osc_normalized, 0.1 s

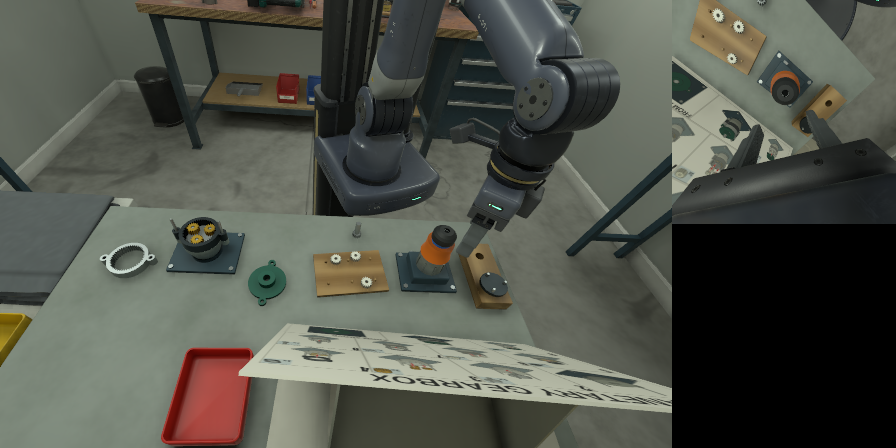R 442 -34 168, -1 0 -100, -57 82 0, 64. Base. Camera 639 -370 522, -60 29 -75, 36 93 7

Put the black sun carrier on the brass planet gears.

[0.058, 0.110, -0.109, 0.000, 0.000, 0.000, -0.16, 0.000, 0.000, 0.000]
